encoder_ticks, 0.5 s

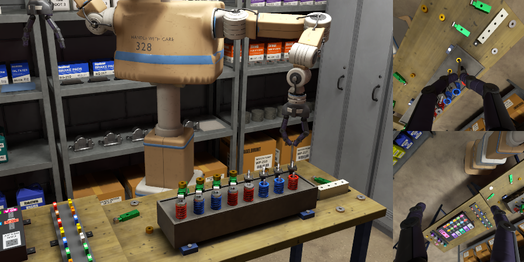R joints -12 146 31 111 -71 53 53, 312 -354 1363, 0 0 -100, 0 100 0, 126, tips 0 -74 146, 0 74 147. L joints 71 94 -91 113 -71 -6 9, 213 527 1041, 0 0 -100, 16 99 0, 2, tips 0 10 146, 0 -9 146. Torso joints 704. Base. Camera 1574 528 1582, -91 -23 -35, -25 97 0
1910,3712,2404,3308,1235,2648,2648,126,0,-74,146,0,74,147,2858,3115,1016,3334,1235,1976,2149,2,0,10,146,0,-9,146,704,0,0,2048

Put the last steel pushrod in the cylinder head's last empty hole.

1910,3712,2404,3308,1235,2648,2648,126,0,-74,146,0,74,147,2773,3063,946,3266,1387,1937,2114,0,0,1,142,0,5,140,704,0,0,2048
